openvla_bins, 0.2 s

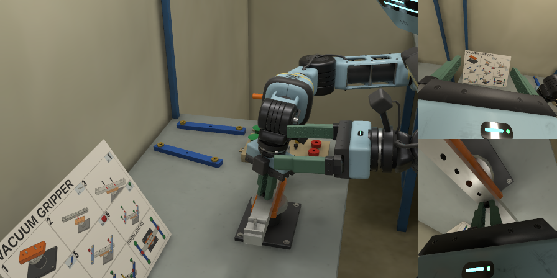R 135 127 1183, -6 85 53, 71 41 -58, 12. L 124 11 773, -95 -3 31, 30 -39 87, 110. Base. Camera 825, -5 -87 -48

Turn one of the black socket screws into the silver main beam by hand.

128 128 128 123 200 172 0 128 128 128 128 128 128 255 128 128 128
